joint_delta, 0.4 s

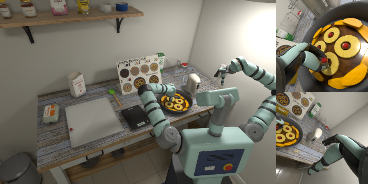R joints 137 81 -76 109 -118 113 -158, 471 -200 341, 0 0 -100, 100 0 0, 81, tips 13 -10 103, 18 89 104, 3 90 105. L joints 119 49 -109 95 100 -50 64, 589 69 37, -12 5 -99, -90 41 13, 14, tips 13 -26 104, 20 -53 105, 5 -53 105. Torso joints 168. Base. Camera -413 461 964, 78 -9 -62, -9 -100 4

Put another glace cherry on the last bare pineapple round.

L491499499502482510507497t500498500i500502500m500500500 B500500500
